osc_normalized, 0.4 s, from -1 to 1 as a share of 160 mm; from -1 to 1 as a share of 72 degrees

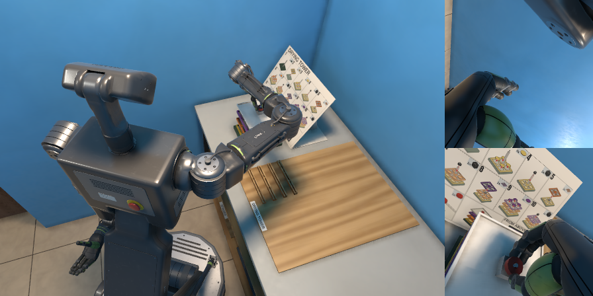R 583 -265 995, 0 0 -100, 42 -91 0, 17, tips 10 30 123, 24 62 124, 6 61 124, -10 43 56, -22 42 51. L -144 285 701, -64 16 75, 77 15 62, 96, tips 15 12 123, 21 -106 124, 4 -106 125, -13 -107 122, -28 -104 102. Base. Camera -364 -386 1854, 61 19 -77, 29 -96 -1

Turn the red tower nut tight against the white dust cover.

[0.004, 0.002, 0.000, -0.001, -0.001, 0.086, 0.54, -0.093, -0.197, 0.070, 0.017, 0.093, 0.025, 0.001, 0.090, 0.032, 0.000, 0.000, 0.000, 0.000, 0.000, 0.000, 0.000, 0.000, 0.000, 0.000, 0.000, 0.000, -1.00, 0.000, 0.000, 0.000, 0.000, 0.000, 0.000, 0.000, 0.000, 0.000, 0.000, 0.000, 0.000, 0.000, 0.000, 0.000, 0.000, 0.000, 0.000]
